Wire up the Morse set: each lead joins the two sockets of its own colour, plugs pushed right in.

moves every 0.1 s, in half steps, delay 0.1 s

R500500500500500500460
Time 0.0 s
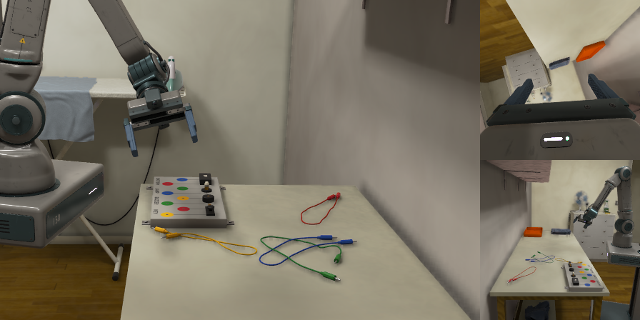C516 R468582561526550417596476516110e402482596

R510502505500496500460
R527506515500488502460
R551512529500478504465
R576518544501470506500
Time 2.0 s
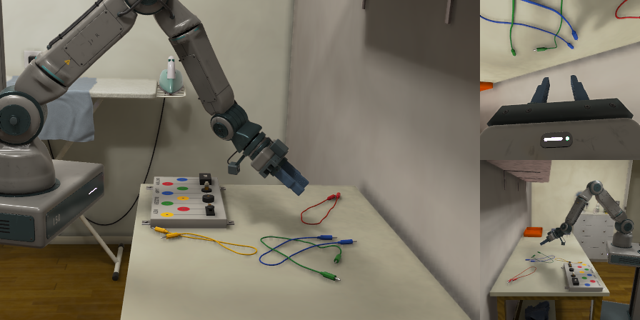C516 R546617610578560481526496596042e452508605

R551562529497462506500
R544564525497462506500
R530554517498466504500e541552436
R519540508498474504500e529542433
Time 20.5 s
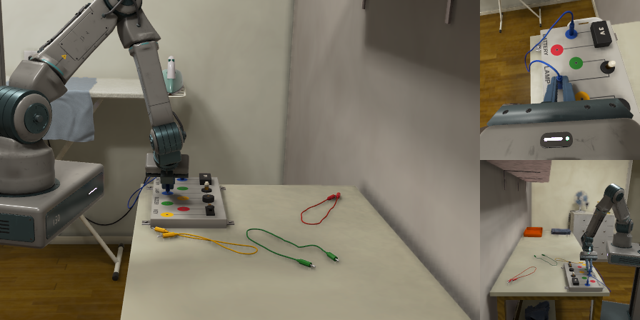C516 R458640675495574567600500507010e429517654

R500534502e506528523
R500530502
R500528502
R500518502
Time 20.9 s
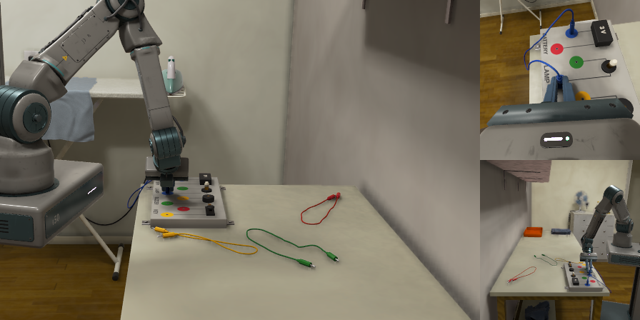C516 R458641675495573569600500507010e430520655

R500508500
R500506500
hold
hold
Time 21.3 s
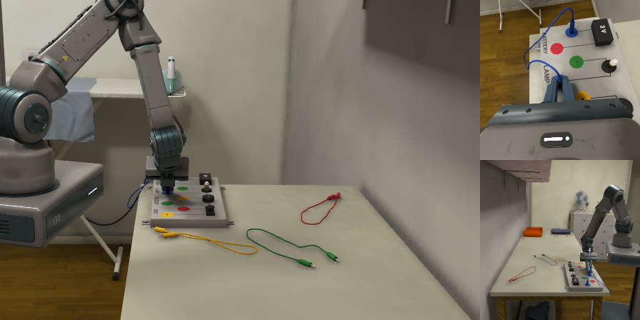C516 R458641675495574567600500507010e429519655

R500502500496500500515
R500496498498500498500
R503476490499494492500
R506454479500488484500
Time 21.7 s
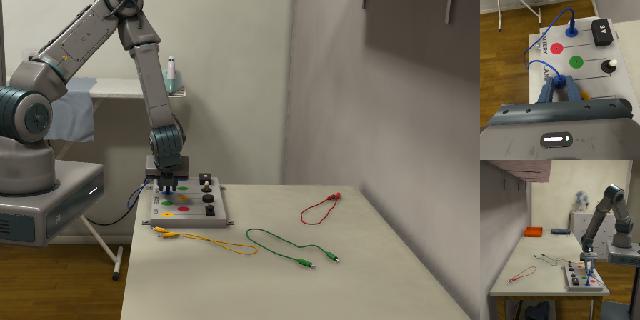C516 R458641675496574567600499508025e429518655

R513434471502482476500e471448465
R521424470503478470517e468444459
R529424475501474468500e468446455
R534430477501474468500e474454455
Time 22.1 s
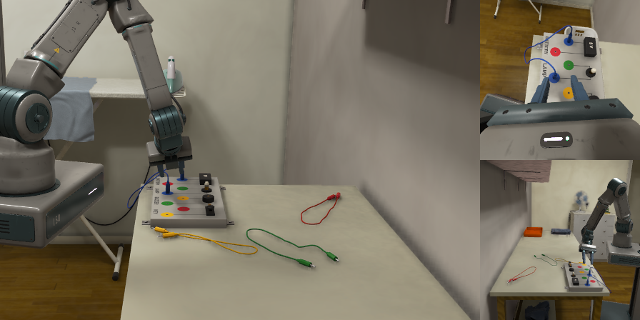C516 R462626669500574567596480521042e423508647

R542438482501476470500e482464462
R548444487501478470500e487474469
R553450491499478468500e492482477
R559458494499476468500e500490484
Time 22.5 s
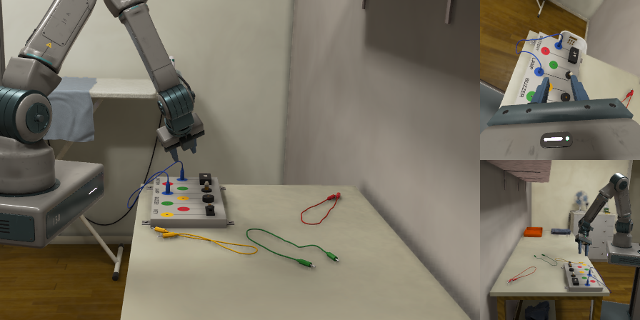C516 R471613666505573568583459537042e419500639

R562464498499476468500e507500493
R566470501499478468500e512506499
R570474505497478468500e517510506
R574480506497478470500e523516508
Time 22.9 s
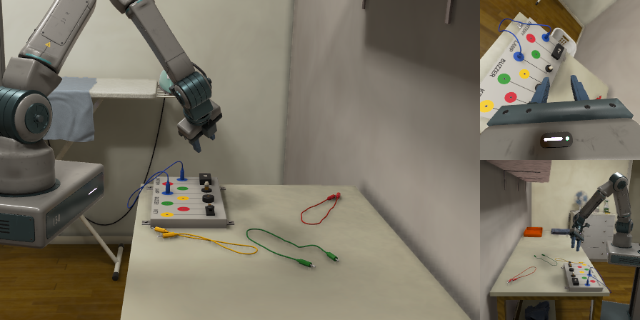C516 R485605665511572569563441551042e420499637

R577486510495478469500e529522513
R579492512495478467500e533526515
R579496514495478467500e536532518
R581500516495478467500e538536518
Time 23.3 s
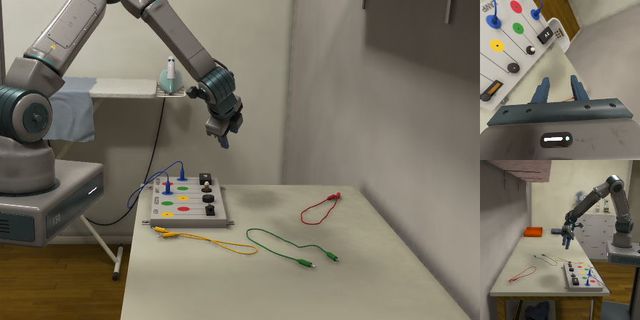C516 R501603668516571569538431562042e426503639

R583504519495478467500e541540516
R582508521493480467500e543544516
R582514521493480467500e543546516
R582518521493480467500e545550515
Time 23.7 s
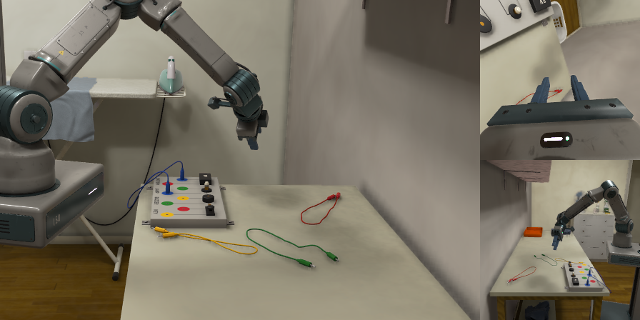C516 R519604672521570569510429569042e435512643

R580522522491480469500
R580524524491480469500
R578528524491480467500
R576532524489480467500
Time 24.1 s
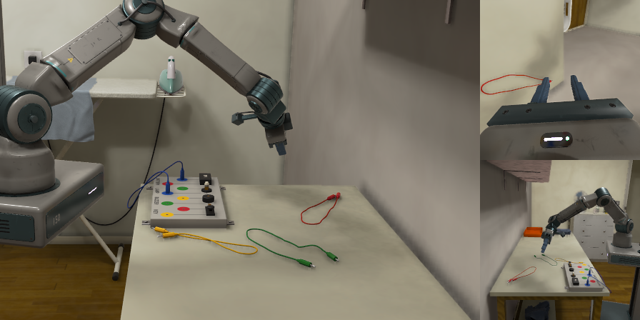C516 R536608678527568568483434573042e444523646

R572534523489480469500
R568538523487480469500
R566542523487480469500
R562542522487480469500e532574505
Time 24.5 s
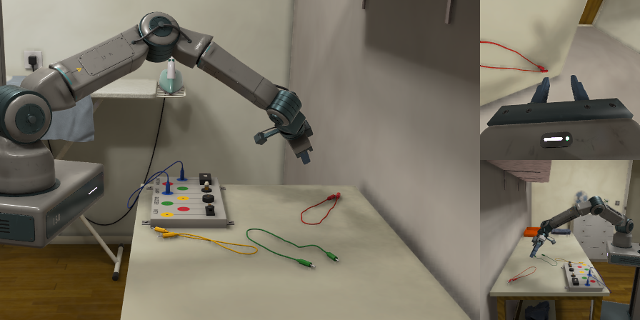C516 R552616683532568567457448574042e453537647

R558546522487482469500e528572503
R552548521487482469500e526568497
R548550519485480468500
R542552518485480468500
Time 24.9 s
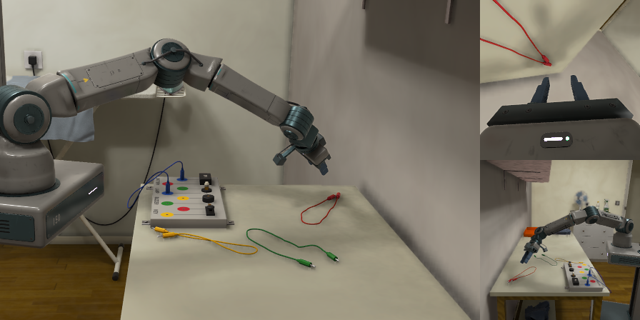C516 R564626688537566565436468570042e460552647

R534554518485482468500
R529552515483482470500
R519546512485484474500
R513538507488488479500
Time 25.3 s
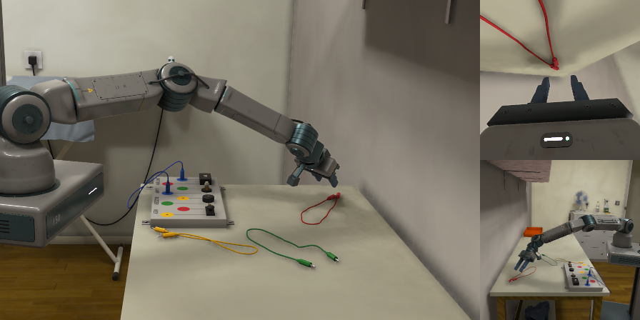C516 R571637692543565563422492562042e464567645

R506520503
R502506500498498496500
hold
hold
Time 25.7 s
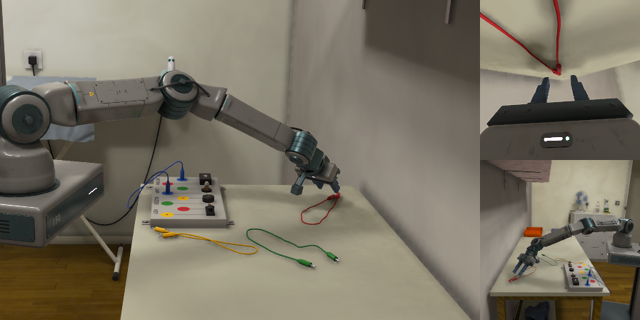C516 R572641693545564562419500559042e465571645

R501512506500500500479
R505522511500502500500
R505528511
R505524509
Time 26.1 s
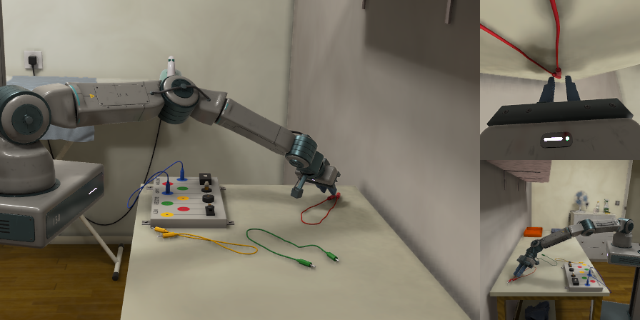C516 R573645694546564562420500559021e465574644

R503520506
R504514504
R502510502
hold
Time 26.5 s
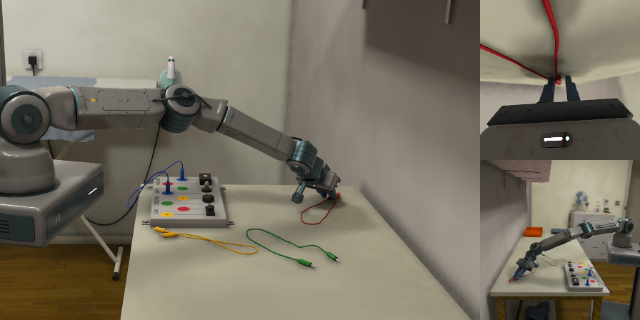C516 R573649696546564562420500559021e466579643

R500502498
R500502498500500500479
hold
hold
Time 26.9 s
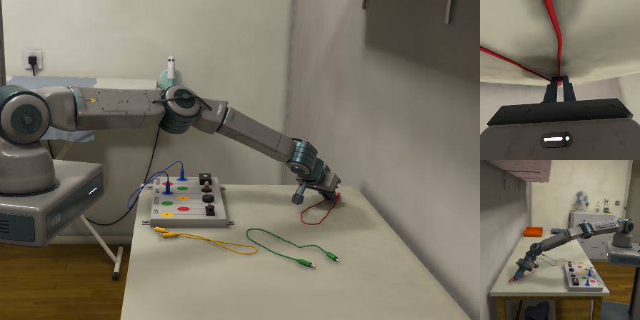C516 R574649695546564562420500559010e467580642

hold
hold
hold
R488484499503502506500
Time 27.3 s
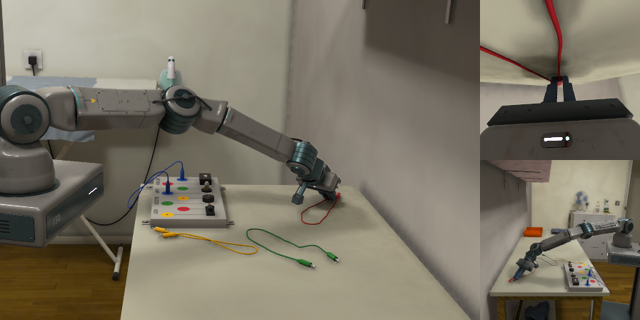C516 R574649695546564562420500559010e467580642

R476464500507506515500
R458436500510512521500
R442424498513516529500
R432420499513516531500
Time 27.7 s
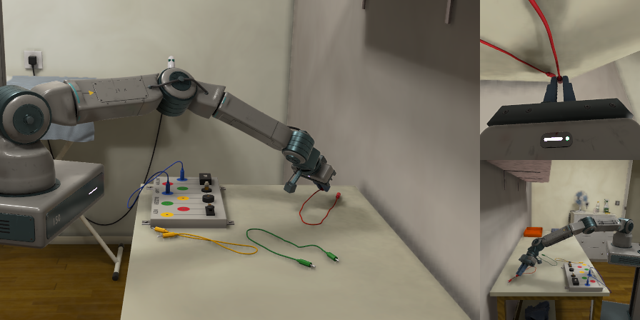C516 R567640695542565563424487564010e464570646

R428426499513516533500
R426430498513518533500
R424434498511518533500e452420519
R422440500510516535500
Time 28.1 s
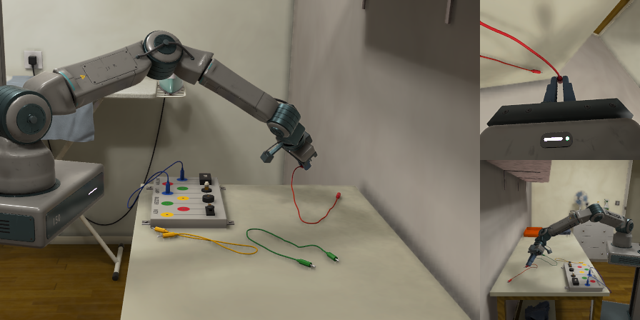C516 R552624694534568565439464570010e454548652

R419446502508518535500
R419450502508518535500
R417454502508518535500
R417460502506518535500
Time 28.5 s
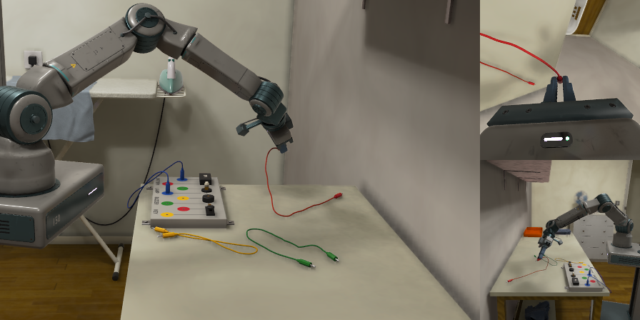C516 R534613694525571566460446574010e444533654

R415464501504518535500
R415470501504518535500e450452501
R415476501504518535500
R417480504502518534500
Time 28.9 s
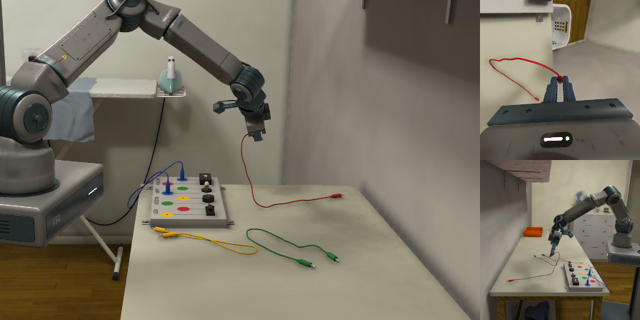C516 R516606694516574566485436575010e433520653

R417484502501518534500
R419490502501520534500
R419496502501520534500e460472496
R421500502499518534500e464478498
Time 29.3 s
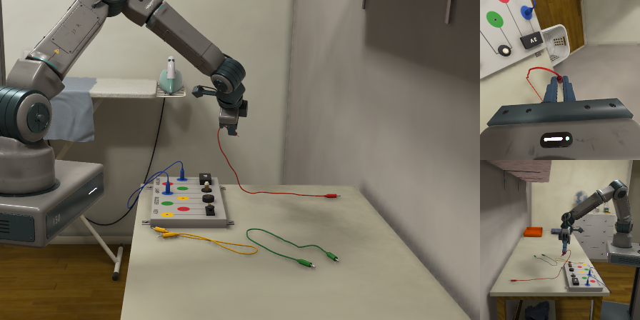C516 R498603695506575565513434574010e423512652

R425504504499518534500e468480497
R427510503499520534500e472484497
R429514503497520534500
R433520503497520532500
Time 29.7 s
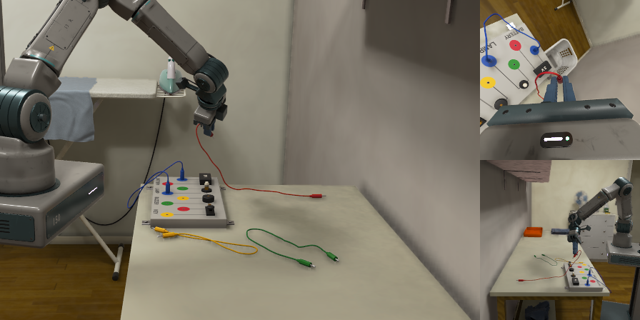C516 R482605695496577564540442571010e416507651

R437524504495520532500
R441530502495520534500
R443534502493520533500
R450540501493520531500e496516520
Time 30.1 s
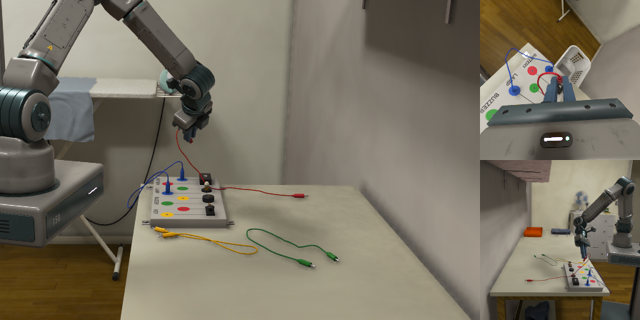C516 R469611696487577563563457565010e413506651

R456544501493520531500
R462550500491522531500
R468554499491522531500
R474558499489522529500
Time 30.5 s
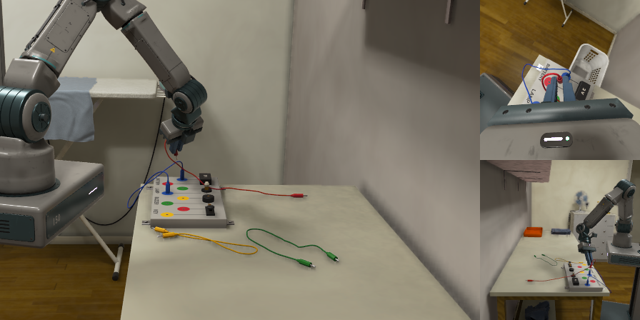C516 R460621696479577560580478556010e413510656

R482562500489520527500e521544530
R490552499492516523500e519542528
R494538497494512516500
R498520500497506508500
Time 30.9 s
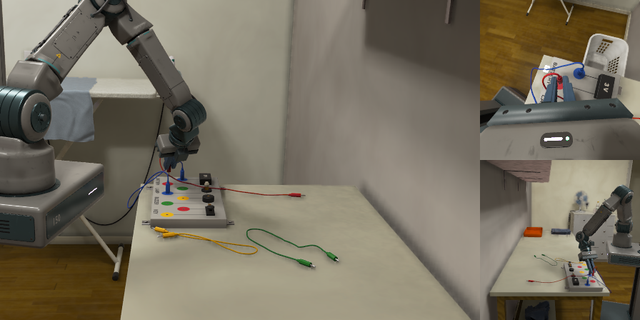C516 R456633696472577558589498545010e418519661

R500506500
hold
hold
hold
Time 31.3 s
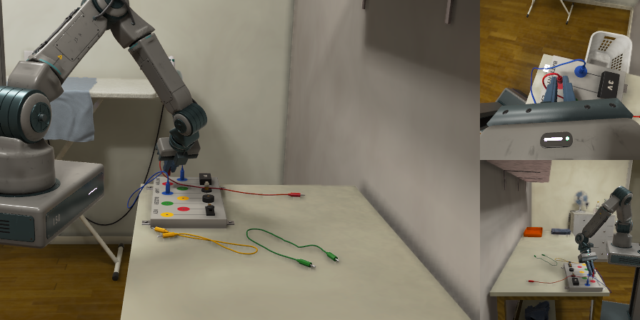C516 R456634696472576558590500544010e419521663

hold
R498508502
R498516502
R500516502
R500512500
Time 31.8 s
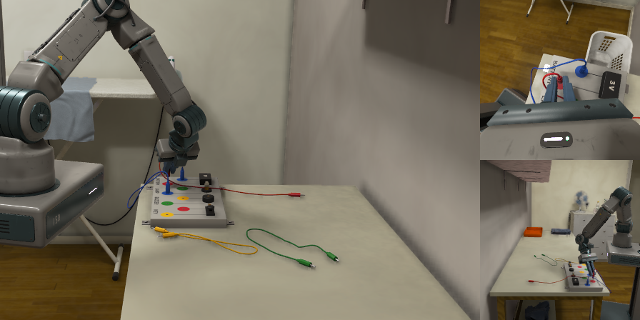C516 R456636696472576558590500544010e419522663

R498512498
R500512498
R500508500
hold
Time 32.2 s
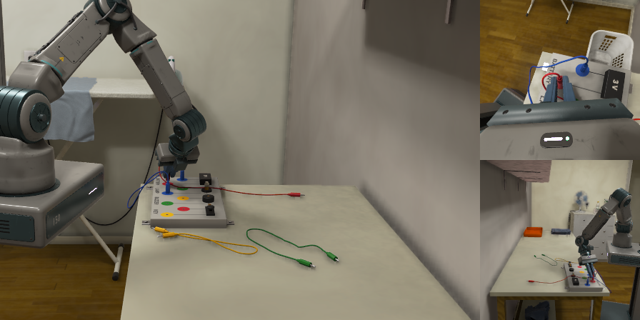C516 R456639696472576558590500544010e421524664

hold
R500514500
R500526500
R500530502
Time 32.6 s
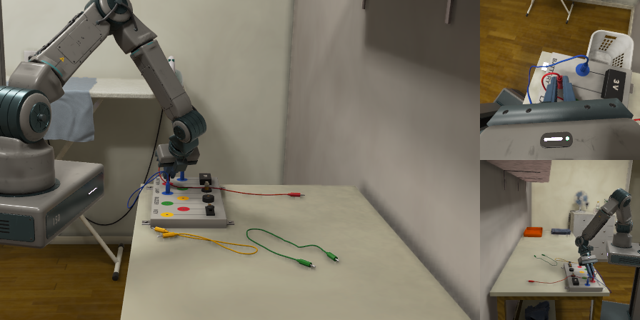C516 R456640696472576558590500544010e421524664

R498530502
R498530504
R498528504
R500518502
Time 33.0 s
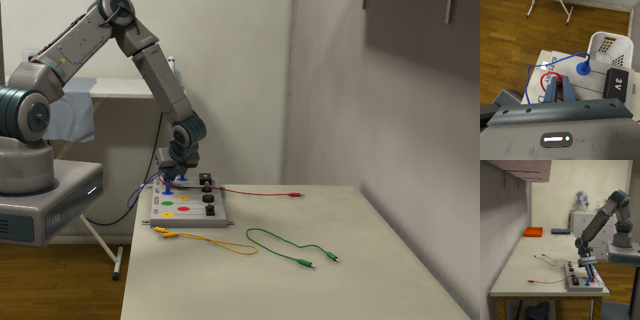C516 R456641696471575560590499544010e423526665

R500508502e487502507
R500506500
hold
hold
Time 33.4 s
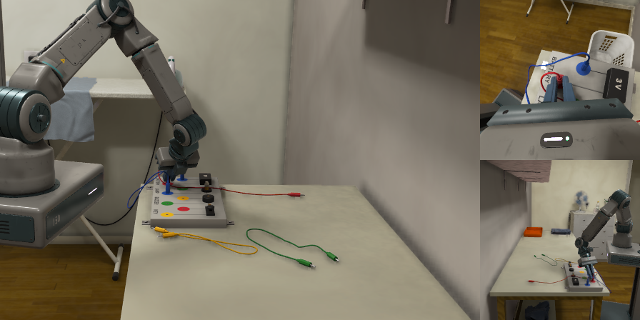C516 R456641696472576559590500544010e421526665

R500502500498500500515
R500498500
R505480492497498494500
R512456481495496487500
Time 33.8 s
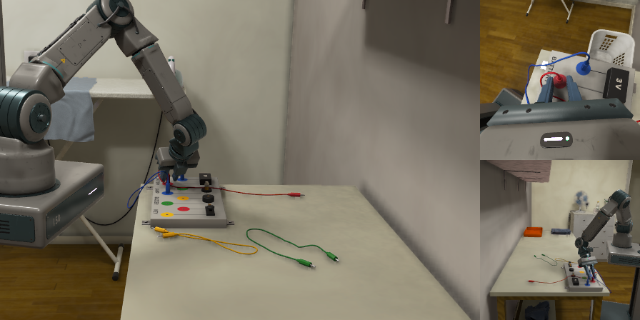C516 R456641696471576558590500544025e421526665

R523430472494492481500
R534412467493488475517e458434463
R546406466491486469500e454436463
R555410471489484467500e458446463
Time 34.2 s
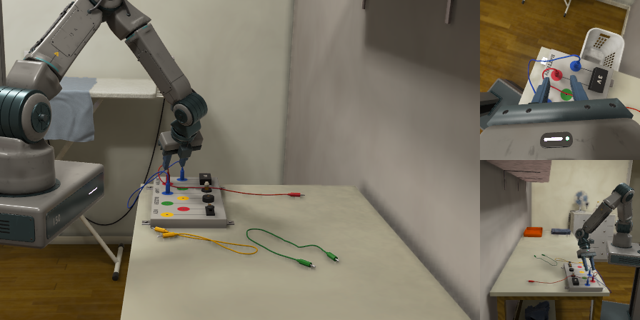C516 R461627691479582554587490549042e415514659

R563422478487484467500e467462472
R568436485487484467500e474478483
R573450493485486466500
R575462498485486466500
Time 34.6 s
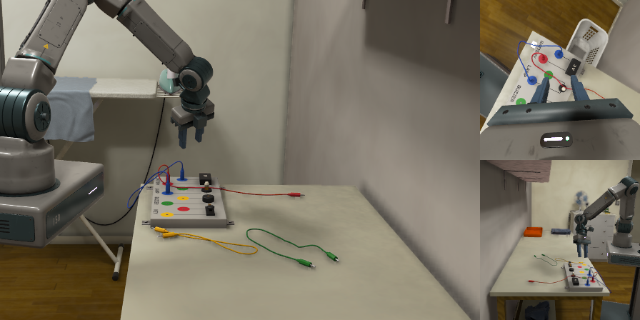C516 R474610686495589545576474560042e407505653

R578474502485486466500
R578484506483486466500
R580494508481486468500
R579502512481486468500
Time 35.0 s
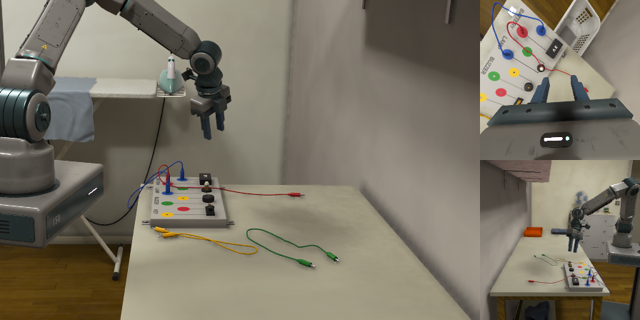C516 R490604686514593535561464571042e406507655

R581512514481486468500
R581518516481486468500
R581526516481486470500
R579532516479486470500
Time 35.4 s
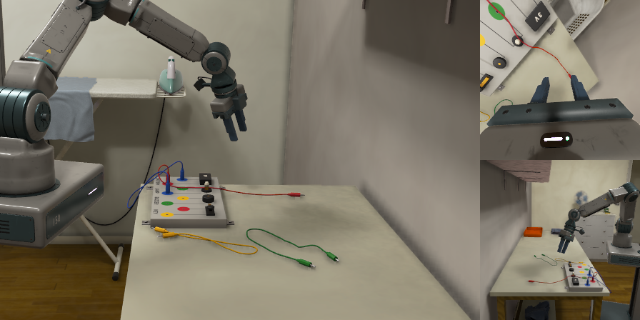C516 R507606690532592524544463582042e410516663

R575540516477486469500
R573546518477488469500
R571552517477488471500
R567558515477486471500
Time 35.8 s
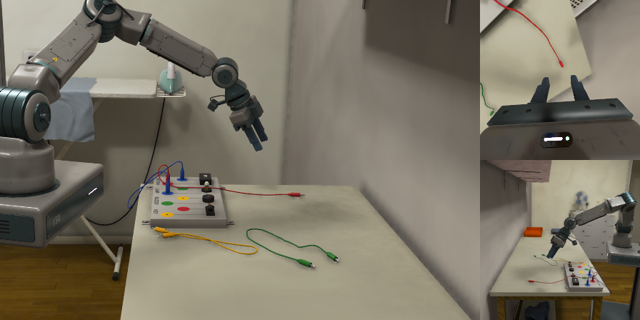C516 R524614694550586514528469591042e415531671

R563564515475486471500
R557568512473488473500
R551574509472488475500
R544576505474486475500
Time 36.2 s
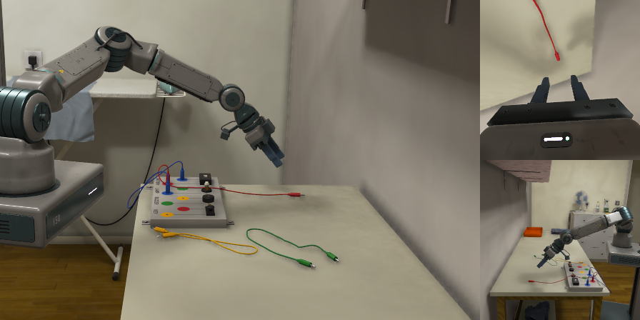C516 R537627698566575504513483598042e419552678

R532566499478488480500
R518550498483492486500
R508526499491496493500
hold
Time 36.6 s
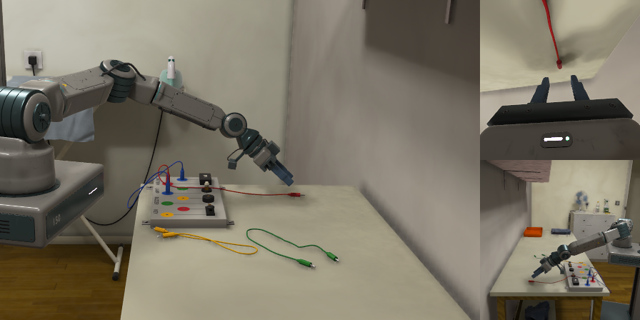C516 R545640698576565498503499600042e420572681

hold
hold
hold
R506512501500500500484
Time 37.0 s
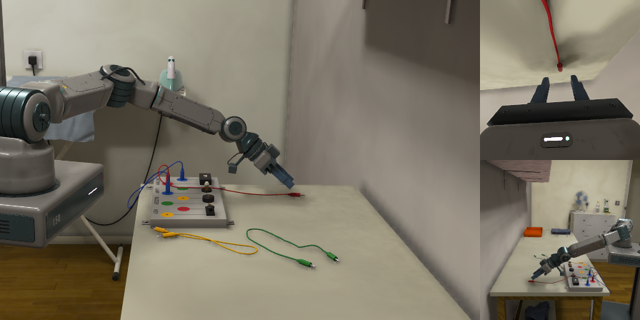C516 R545641698576565498503500600042e420573681

R512524501
R512530501
R508526501
R506520501
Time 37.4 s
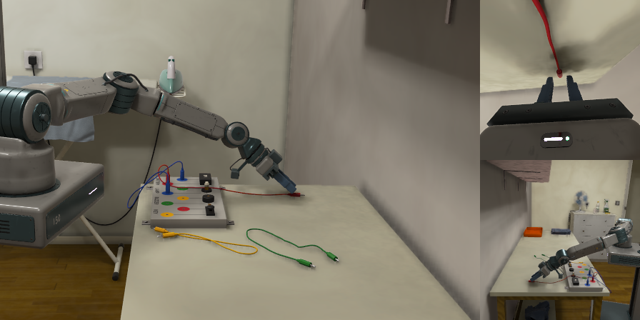C516 R547646699576565498503500600026e422578680

R506516499
R504510498
R500504500
hold
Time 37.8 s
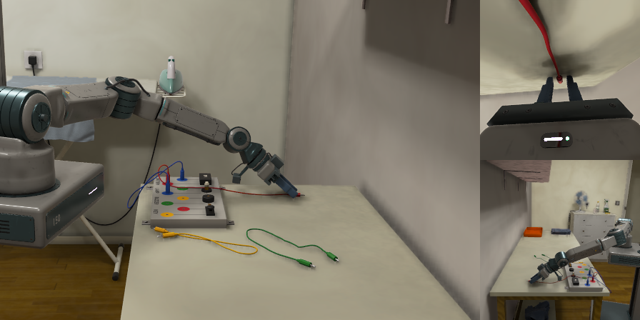C516 R548649699576564498503500600026e424581679

hold
R500502500500500500474
hold
hold
hold
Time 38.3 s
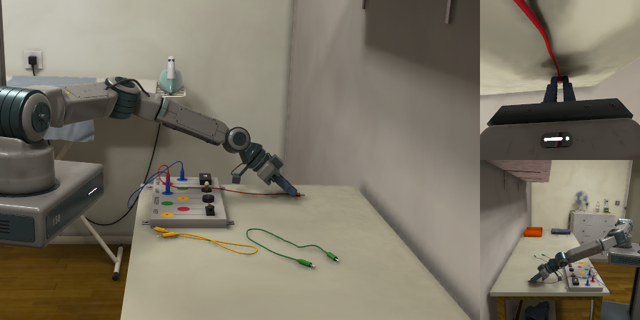C516 R548649699577564498503500600010e424581679

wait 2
R490482497506504503500
R481460494514506505500
R468430495523508508500
R457416490529512511500
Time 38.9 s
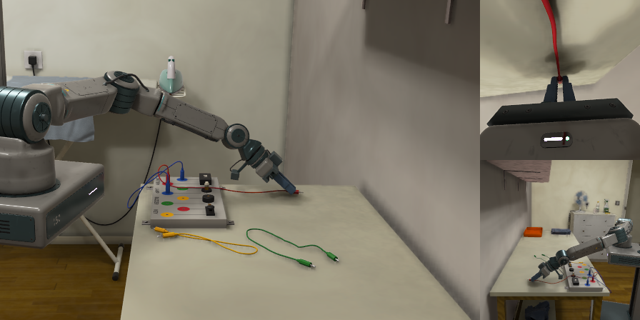C516 R546645699575566499505495600010e423575680

R447414485531514513500
R442420478530516517500
R442426474530516519500
R443432470530514519500
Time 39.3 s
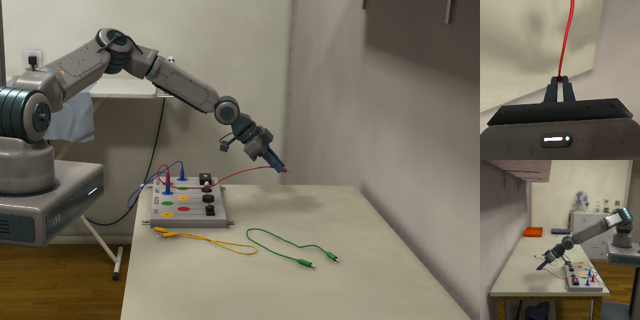C516 R535628695569572507516475595010e418546677

R443440464530514519500
R442446460530516519500
R440452460528516521500
R440458458528516523500
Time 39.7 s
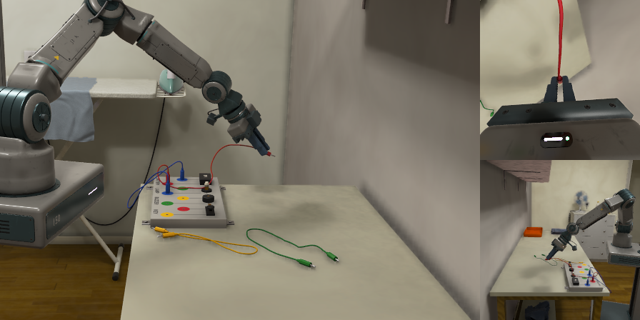C516 R523615688560578517531457585010e415522665

R440466454528516523500
R441472452528516523500
R441476452526516525500
R441482452523516527500
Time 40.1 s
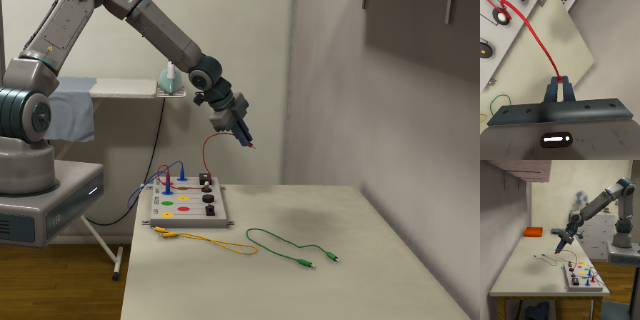C516 R510607678549582528548448571010e412506651

R443490452523516527500
R445494452523516527500
R445500452521516526500
R445506452521516528500
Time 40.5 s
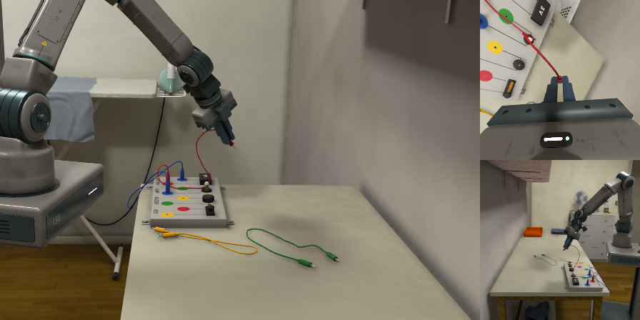C516 R497604668537585538565447554010e411496638

R448514454521516528500
R450518455519516528500
R452526457519516528500
R454530461517516530500
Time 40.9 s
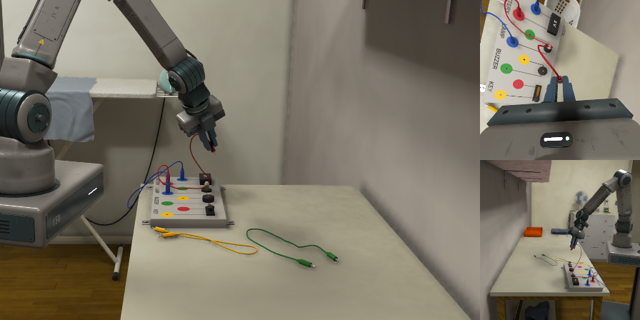C516 R486607658525585547581455538010e412493630

R460538464517516532500
R463544466515516532500e549526515
R469552471515518530500e558536522
R470558475513518529500e566544523
